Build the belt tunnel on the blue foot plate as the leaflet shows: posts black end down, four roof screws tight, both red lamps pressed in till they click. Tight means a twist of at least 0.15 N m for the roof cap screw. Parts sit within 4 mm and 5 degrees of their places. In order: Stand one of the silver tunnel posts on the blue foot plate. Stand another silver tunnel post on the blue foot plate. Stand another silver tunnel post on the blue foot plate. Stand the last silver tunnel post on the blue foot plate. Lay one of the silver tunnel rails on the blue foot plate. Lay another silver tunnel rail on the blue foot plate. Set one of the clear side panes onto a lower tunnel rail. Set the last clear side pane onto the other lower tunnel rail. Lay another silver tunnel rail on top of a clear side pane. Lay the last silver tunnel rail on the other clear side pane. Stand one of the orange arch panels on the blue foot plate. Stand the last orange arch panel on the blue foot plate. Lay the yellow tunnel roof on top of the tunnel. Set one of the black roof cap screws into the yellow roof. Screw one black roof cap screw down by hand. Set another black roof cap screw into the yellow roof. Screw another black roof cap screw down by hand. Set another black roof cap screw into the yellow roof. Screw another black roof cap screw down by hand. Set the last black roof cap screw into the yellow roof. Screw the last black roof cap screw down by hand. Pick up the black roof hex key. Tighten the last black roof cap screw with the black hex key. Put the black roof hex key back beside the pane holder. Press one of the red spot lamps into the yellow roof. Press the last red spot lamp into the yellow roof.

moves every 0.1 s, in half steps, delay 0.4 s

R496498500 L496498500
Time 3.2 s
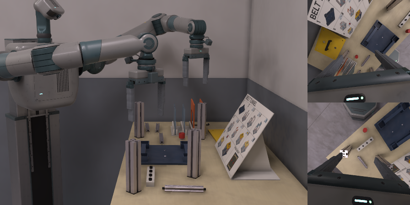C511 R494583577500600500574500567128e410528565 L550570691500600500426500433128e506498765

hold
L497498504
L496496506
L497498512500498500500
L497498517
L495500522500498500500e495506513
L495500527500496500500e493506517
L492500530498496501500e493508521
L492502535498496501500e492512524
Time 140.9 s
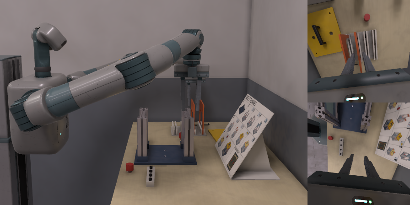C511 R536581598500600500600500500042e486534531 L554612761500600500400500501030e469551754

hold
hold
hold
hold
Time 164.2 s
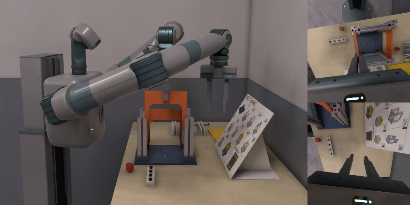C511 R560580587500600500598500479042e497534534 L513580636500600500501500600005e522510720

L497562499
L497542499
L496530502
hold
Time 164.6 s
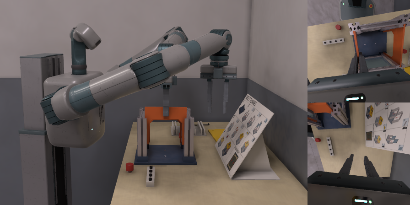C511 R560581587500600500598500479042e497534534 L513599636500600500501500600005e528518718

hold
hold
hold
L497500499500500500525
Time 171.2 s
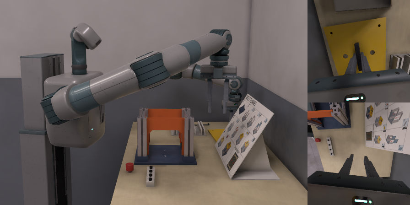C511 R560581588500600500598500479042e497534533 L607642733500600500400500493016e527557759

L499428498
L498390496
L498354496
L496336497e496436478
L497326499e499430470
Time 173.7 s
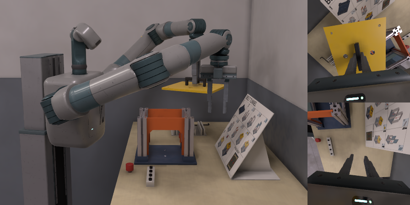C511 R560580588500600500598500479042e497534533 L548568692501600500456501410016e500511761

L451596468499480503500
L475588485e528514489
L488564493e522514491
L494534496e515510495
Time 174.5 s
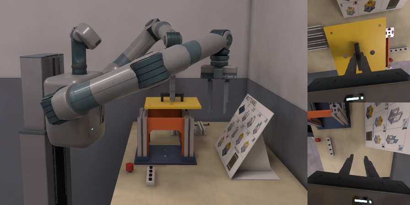C511 R560581588500600500598500479042e498534534 L522585673500600500499500400016e500506755

hold
L494496492
L490498483
L479500466
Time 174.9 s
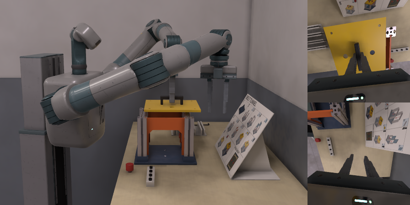C511 R560581587500600500598500479042e497534534 L521588673500600500499500400016e501506755

L469502450
L464504440498500501500
L463506438
L470504448e511480453
L478500464497500499500
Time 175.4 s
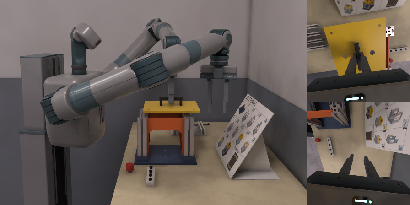C511 R560581588500600500598500479042e497534534 L519588669500600500499500400016e502505751

L486500480
L491500491
L496502497
L497504499
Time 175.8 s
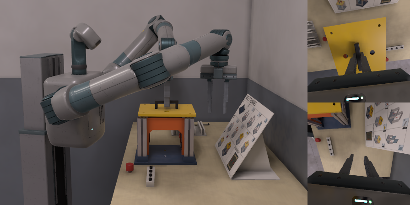C511 R560581587500600500598500479042e497534534 L514590660500600499499499400016e504501742

L498502496
L497500495
L497498495503498501500
L498498496
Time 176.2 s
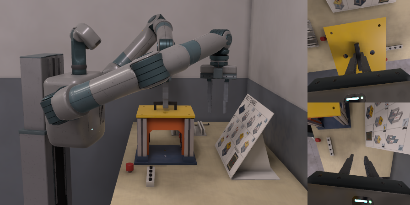C511 R560581587500600500598500479042e497534534 L514591659500600498499498400016e504501741

L497500499503500501500
L497502499
hold
L497500499
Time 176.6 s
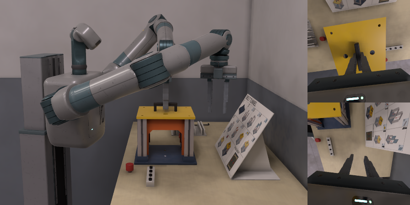C511 R560581587500600500598500479042e497534534 L514592658500600499500499400016e505501740

hold
hold
L497494499500500500500
hold
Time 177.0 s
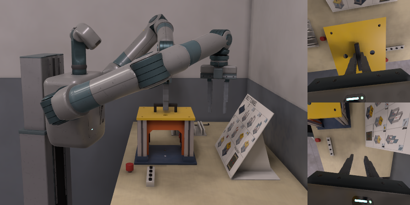C511 R560581587500600500598500479042e497534534 L514593658500600500499500400016e505501739

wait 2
R485506501500496500484 L497494499500500500526
R472516502500492500500 L497496499
R447538505500484500500 L497488499
R423558511500474500500 L498478501
R398578514500466500500 L498452501
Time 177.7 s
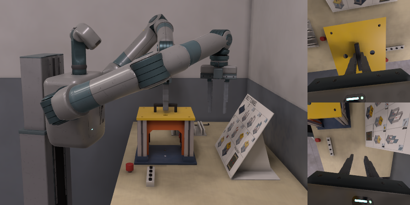C511 R560581587500600500598500479040e497534534 L514593658500600500499500400016e505501739

R379590516500460500500 L500432504
R368598517501458502500 L516430523
R366602518501456502500e476552445 L537442549e482512546
R367604520501456502500e479552452 L565460580e488532568
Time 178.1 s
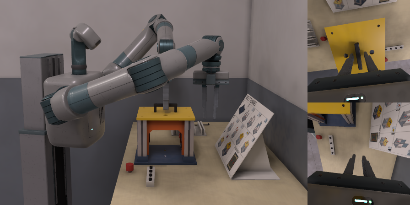C511 R551587589500600500599500489026e496537529 L514591658500600500499500400042e505500740

R367606520501456502500e484554461 L585474603e492546579
R367608520501456502500e492558469 L597488618e496558584
R372610520501458502500e498562477 L600496625e497562581
R383606516501462502500 L601502627e497564572
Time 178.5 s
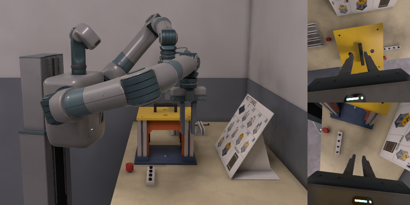C511 R528606592501600499599499516026e490547517 L519580665500600500499500400042e501501747

R400596515502468504500 L603504626e497562563
R429576510502478504500 L603506626e499558554
R456556506501486502500 L603506626e501552544
R479532501 L603506626e504546536
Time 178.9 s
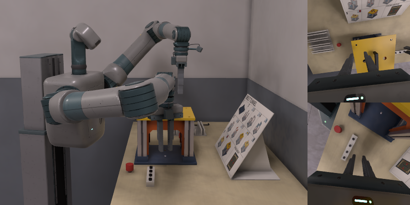C511 R507624595501600499592499539026e489556512 L535578684499600499499499400042e500511762

R489516501 L601506622e508542525
L593506615e510534517
L582506600e512526507
L563504576
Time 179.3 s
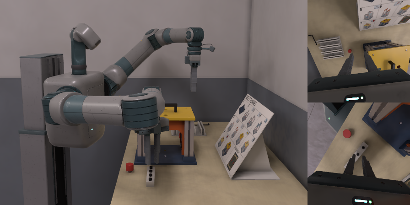C511 R498635596501600500587500549026e491563512 L553579705499600499499499400042e499521771

L542502551
L522498527
hold
hold
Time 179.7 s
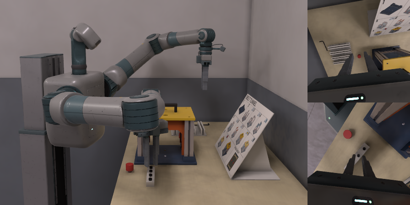C511 R498636596500600500587500549026e491563512 L566580720499600499499499400042e500525773

hold
L499498498
hold
R497498499
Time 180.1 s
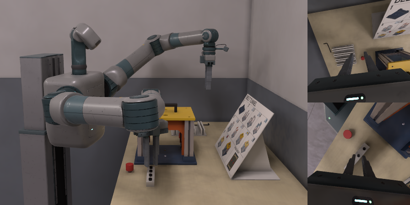C511 R498636596500600500587500549026e491563512 L570581726500600500499500400042e501527774

hold
R497504499
R497512499
R497524499
R497532499501498502500
R497530499
R497524499
R497514499
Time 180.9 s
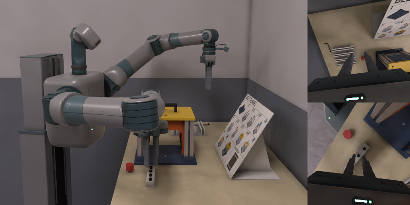C511 R498637596500600500587500549026e491565512 L570581726500600500499500400042e501527773

hold
hold
R497500499499500498474
hold
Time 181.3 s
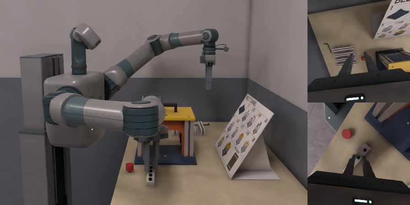C511 R498642596499600500587501550026e491569512 L570581726500600500499500400042e501527773

hold
hold
hold
hold
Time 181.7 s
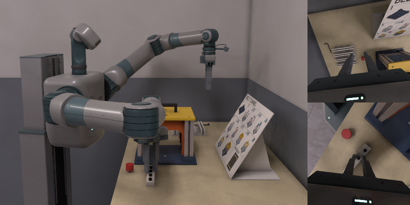C511 R498642596500600500587500550012e491569512 L570581726500600500499500400042e501527773

R499484498
R499466498
R499432498
R496402502e489430496
R495370509501494502500e489406510
R494350520501486502500
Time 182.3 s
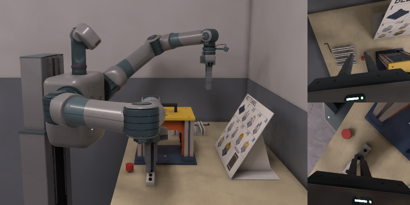C511 R498641596500600500587500550011e491567512 L570581726500600500499500400042e501527773

R494342538501472502500
R490346558500458500500
R487360584500440500500e535412585
R485376607500424500500e549424612
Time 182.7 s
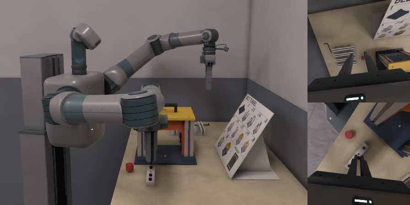C511 R498625597500600500586500551011e490554513 L570581725500600500499500400042e501527773

R483398630500408500500e562442634
R482420646500396500500e572464654
R480444656500388500500e574486668
R479464663500384500500e570502677
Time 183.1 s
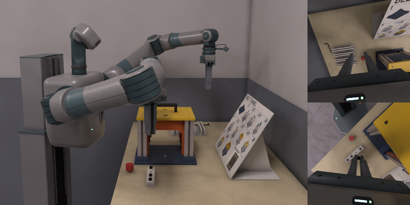C511 R497600607500600500571500571011e494538525 L570581725500600500499500400042e501527773

R479478668503382501500e559512682
R479486668502380499500e537496678
R479490668502380499500e522494674
R478496666502382499500e502480666
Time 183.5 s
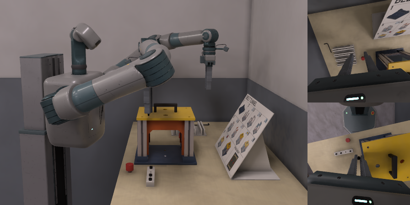C511 R495588628500600499528501596011e503533545 L570581726500600500499500400042e501527773

R479506654502390499500e490476649
R483516635504406498500e485480625
R489526592504434498500e492498584
R492530553504462498500e499512549
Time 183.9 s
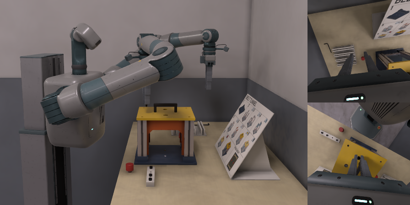C511 R491585659499600499453501588011e510532582 L570581726500600500499500400042e501526773

R496524520e505516520
R498514505502494499500e503512507
Re503506501
hold
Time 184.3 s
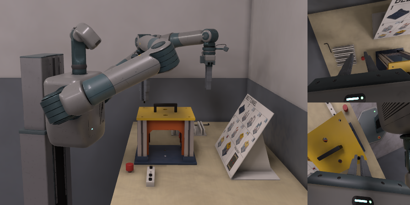C511 R489588680500600499416500555011e508530598 L570581726500600500499500400042e501526773

hold
hold
R497500499
R497506499
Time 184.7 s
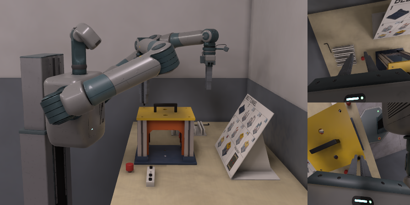C511 R489590681500600500414500551011e509531599 L570581725500600500499500400042e501526773

R497510499
R496512497
R496512497
R497512499
R497510499
